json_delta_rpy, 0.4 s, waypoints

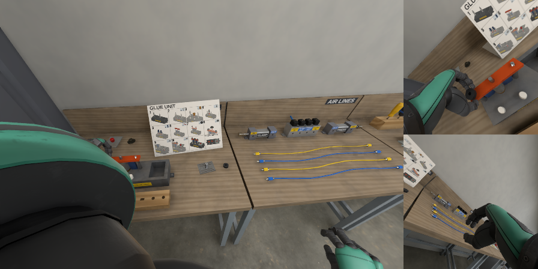R 365 -169 185, 70 11 -71, 65 31 69, 19, tips 15 30 124, 24 64 125, 6 64 125, -10 40 66, -22 39 59. L 190 661 160, -2 -1 -100, -82 -57 2, 28, tips 16 -26 124, 24 -68 125, 6 -70 125, -10 -40 61, -21 -40 55. Base. Head 34 40. Camera 72 48 668, 63 44 -64, 56 -83 0

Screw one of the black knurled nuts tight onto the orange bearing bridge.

{"right": {"position": {"x": 0.6, "y": 0.4, "z": -0.6}, "rotation": {"roll": 0.0, "pitch": 0.1, "yaw": 0.0}, "grip": 0.21, "ring": {"ring_x": -0.1, "ring_y": 0.0, "ring_z": -0.3}, "little": {"little_x": 0.1, "little_y": -0.5, "little_z": 0.0}}, "left": {"position": {"x": 1.8, "y": 2.2, "z": 2.4}, "rotation": {"roll": 0.7, "pitch": -1.1, "yaw": 52.4}, "grip": 0.31, "thumb": {"thumb_x": 0.1, "thumb_y": 1.0, "thumb_z": 0.0}, "index": {"index_x": 0.1, "index_y": -0.4, "index_z": 0.1}, "middle": {"middle_x": 0.0, "middle_y": 1.8, "middle_z": 0.4}, "ring": {"ring_x": 0.0, "ring_y": 0.0, "ring_z": 3.8}, "little": {"little_x": 0.3, "little_y": 0.5, "little_z": 3.1}}, "base": {"forward": -0.1, "left": 0.2, "turn_left": 0.0}, "head": {"pan": -0.9, "tilt": 0.1}}
